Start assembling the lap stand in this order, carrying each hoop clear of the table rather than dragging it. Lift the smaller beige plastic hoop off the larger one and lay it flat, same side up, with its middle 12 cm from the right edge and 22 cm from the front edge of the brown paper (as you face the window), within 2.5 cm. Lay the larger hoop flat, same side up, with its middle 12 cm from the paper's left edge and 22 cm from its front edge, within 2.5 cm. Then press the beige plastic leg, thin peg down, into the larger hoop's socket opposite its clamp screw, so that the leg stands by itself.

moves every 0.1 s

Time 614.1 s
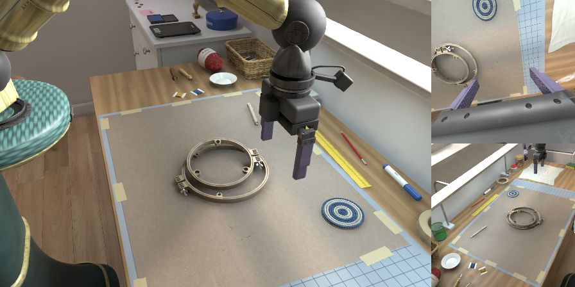C535 R531599381500600499534499406110e460512400

R500500500500500500460
R499503504500499500460
R497508511501499500460
R494515522501497500460
R492522531502495500470
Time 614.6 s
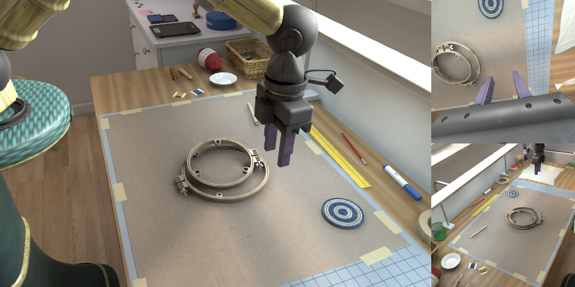C535 R529604388500600501537500407032e460511402

R490526537503493499500
R489528540503492499500
R489529541503492499500
R490529542504491500500
R489530540504491500500
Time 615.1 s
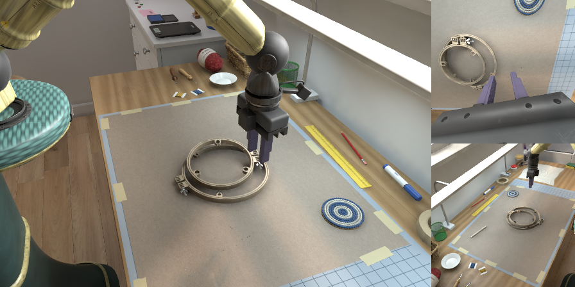C535 R524620410500600507551506414033e462512408

R489530540504491499500
R490532538504492499500
R491534535504493500500
R493534527503494500500
R496532518502495499500
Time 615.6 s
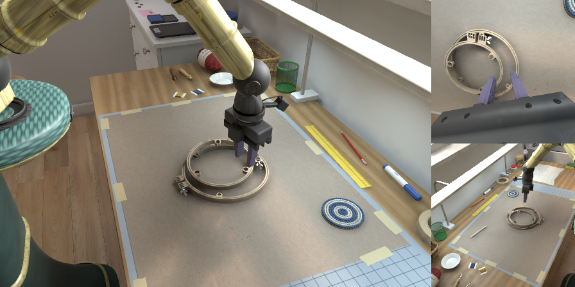C535 R519638428500599513562510423033e467519412

R498526510501497499500
R499518504
R500509501
R500504500
hold
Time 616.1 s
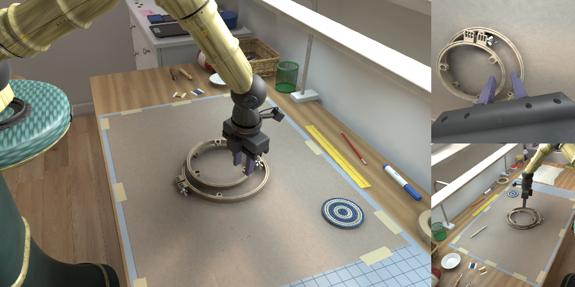C535 R519645429500599514564510424033e471525413

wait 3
R500501500
R500506501
R500512502
R500517503
R500520503
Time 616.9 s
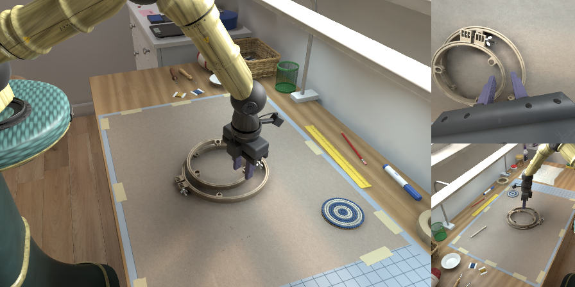C535 R519650430500599514564510424033e473529413

R500519503501499500500
R500516503
R500511502500500500500
R500507501500501500468
R500504501
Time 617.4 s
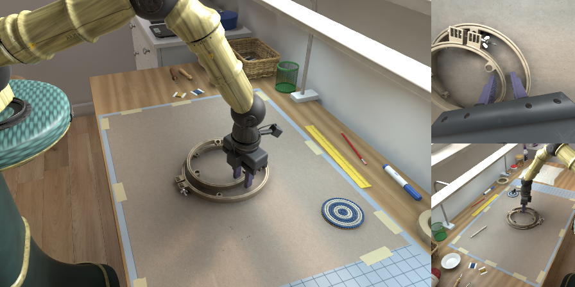C535 R519658431500599514564511424021e475535414

R500502500500500500500
R500500500
hold
R500499500
R500498500
R500494500
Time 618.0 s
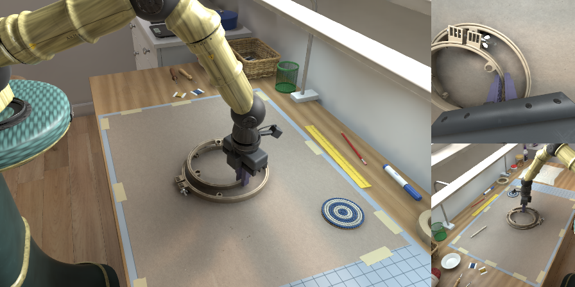C535 R519658431500599514564511424008e476535414

R499489500
R499484500
R500481500
R500481500
R500483500
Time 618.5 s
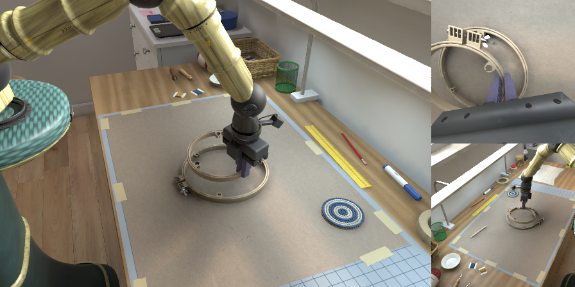C535 R519650431500599514564511424008e473529414

R500487500
R500491500
R500495500
hold
hold
hold
